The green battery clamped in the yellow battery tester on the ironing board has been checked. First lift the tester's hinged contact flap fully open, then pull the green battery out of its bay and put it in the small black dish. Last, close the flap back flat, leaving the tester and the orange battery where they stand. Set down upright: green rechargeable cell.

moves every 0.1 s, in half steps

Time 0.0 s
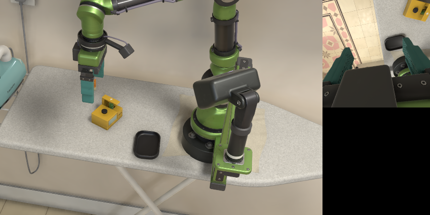C541 R475717514500600500514500599094e550649533

hold
R502504505500502500500
R506512513500504500491
R510528529501508503500
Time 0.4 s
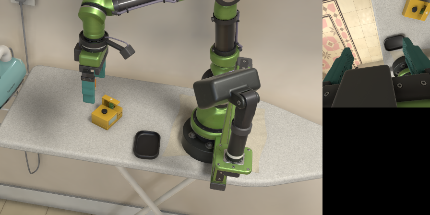C541 R476719516500600500516500599094e550649533

R516544544502512505482
R522556557502516505500
R525562567502520505492
R526564569502520505500
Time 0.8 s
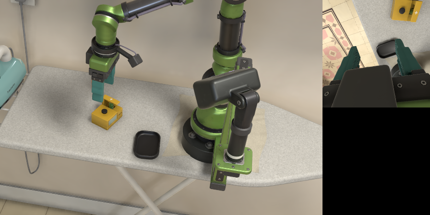C541 R480730528496600502527499596068e555648535

R526566569502520507491
R526566569502520507500
R528566570502520505493
R526562567502520505500
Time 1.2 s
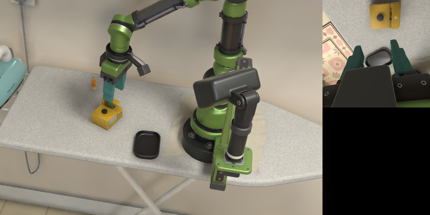C541 R487747545492600504543500590052e557648536

R522556561502518505500
R517544547503514503500
R512528530501508503500
R507514515499504502500
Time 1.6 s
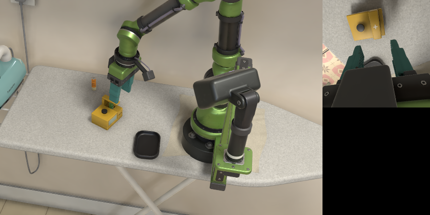C541 R490755554489599506551501586052e555648537

R502504507500502500497
R500500500503500499497
R500500500502500501497
R500500500500500500500
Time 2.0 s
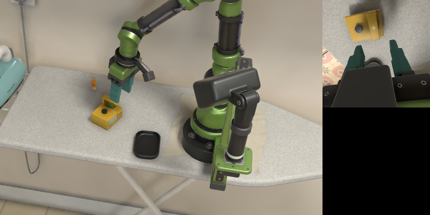C541 R490755554489599507552500586049e554648537

hold
hold
R500502500500500500482
R497510501501500503500
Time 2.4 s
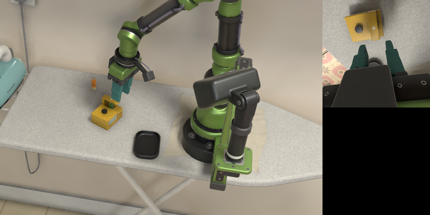C541 R490756554489599507552500586031e554648537

R497522501502500505493
R497536503504500506500
R493544506504500506500
R494538504
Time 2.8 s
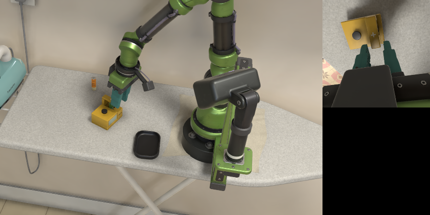C541 R489763555486599509552500586028e548649537

R497526503
R497514501
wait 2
R500498500500500500487
hold
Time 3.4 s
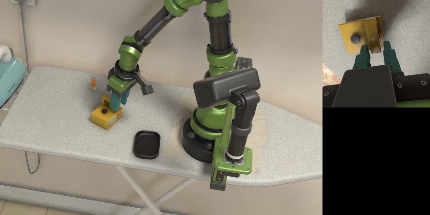C541 R489766555485598509552500586028e544649537

R500500500
hold
hold
hold
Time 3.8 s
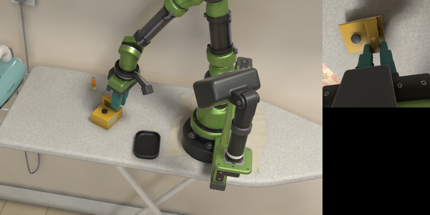C541 R489766555485598509552500586017e544649537

hold
R500500500500500500496
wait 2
R502494501492500486500
R503486499483500472500
R501484498480500467500
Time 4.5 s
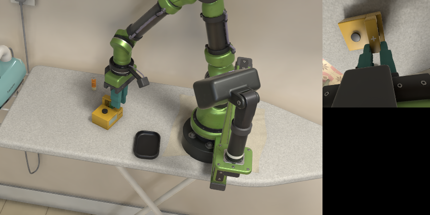C541 R489764555499600501552500586017e541650538

R498484499480500467500
R497484501479500469500
R497484501481500470500
R497484501482500468500
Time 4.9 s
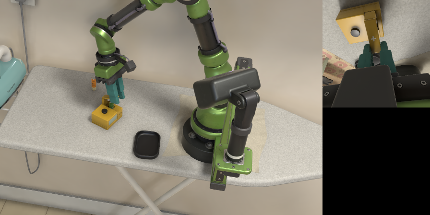C541 R488761555524596486551500586017e530654540

R497484501480500467500
R495486502480500467500
R495486502483500470511
R497492501489500483500
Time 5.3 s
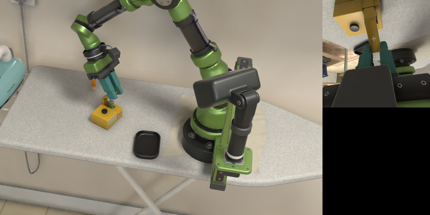C541 R487758556544586475551500586017e518660545

hold
hold
hold
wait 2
R503500499501500503500
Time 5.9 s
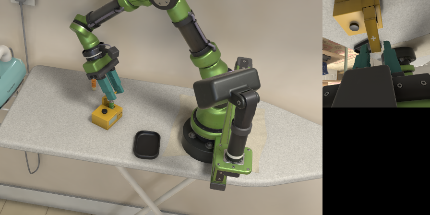C541 R487758556545585473551500586028e517661545

R503502497504500506500
R506504496510500514500
R511508493513500522500
R514508492514500526500
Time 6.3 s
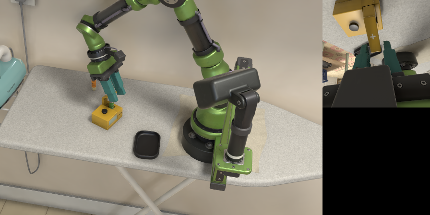C541 R489758555538590477551500586028e523657543

R512508490517500528500
R512508490517500530500
R510508489517500530500
R500508487517500528500
